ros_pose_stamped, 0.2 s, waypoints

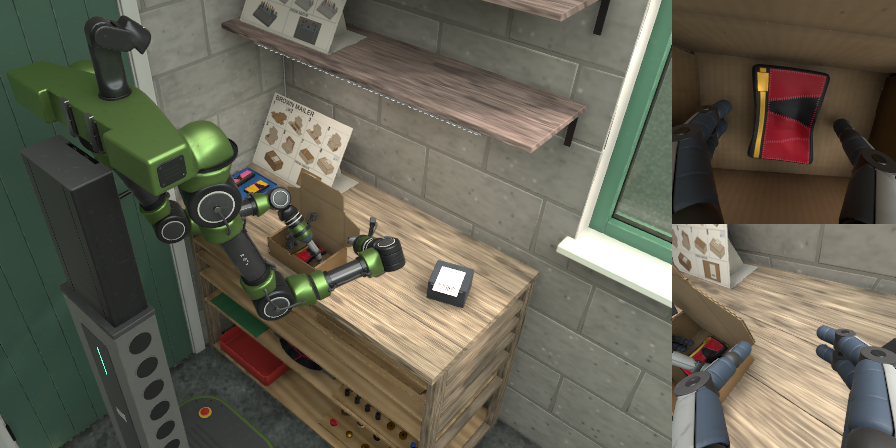R 623 -251 1027, 72 46 -53, 54 -84 0, 72, tips 0 -46 146, 12 44 147, -12 44 147. L 561 -24 882, 23 -1 -97, -2 -100 0, 116, tips 0 65 146, 12 -65 147, -12 -71 145. Camera -544 -1165 2274, 58 53 -62, 67 -74 0
right_pose: {position: {x: 0.6234, y: -0.2508, z: 1.0273}, orientation: {x: -0.839, y: -0.244, z: -0.467, w: 0.136}}
right_gripper: {position: 0.0722}
right_thumb: {thumb_x: 0.0000, thumb_y: -0.0457, thumb_z: 0.1458}
right_index: {index_x: 0.0115, index_y: 0.0436, index_z: 0.1466}
right_middle: {middle_x: -0.0115, middle_y: 0.0436, middle_z: 0.1467}
left_pose: {position: {x: 0.5612, y: -0.0237, z: 0.8823}, orientation: {x: 0.993, y: -0.010, z: 0.113, w: 0.002}}
left_gripper: {position: 0.1160}
left_thumb: {thumb_x: 0.0000, thumb_y: 0.0653, thumb_z: 0.1460}
left_index: {index_x: 0.0115, index_y: -0.0646, index_z: 0.1470}
left_middle: {middle_x: -0.0115, middle_y: -0.0710, middle_z: 0.1453}

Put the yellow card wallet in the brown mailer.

right_pose: {position: {x: 0.6233, y: -0.2510, z: 1.0273}, orientation: {x: -0.839, y: -0.244, z: -0.467, w: 0.136}}
right_thumb: {thumb_x: 0.0000, thumb_y: -0.0456, thumb_z: 0.1458}
right_middle: {middle_x: -0.0115, middle_y: 0.0440, middle_z: 0.1467}
left_pose: {position: {x: 0.5594, y: -0.0243, z: 0.9165}, orientation: {x: 0.993, y: -0.010, z: 0.114, w: 0.002}}
left_gripper: {position: 0.1136}
left_thumb: {thumb_x: 0.0000, thumb_y: 0.0656, thumb_z: 0.1459}
left_index: {index_x: 0.0115, index_y: -0.0644, index_z: 0.1469}
left_middle: {middle_x: -0.0115, middle_y: -0.0651, middle_z: 0.1465}
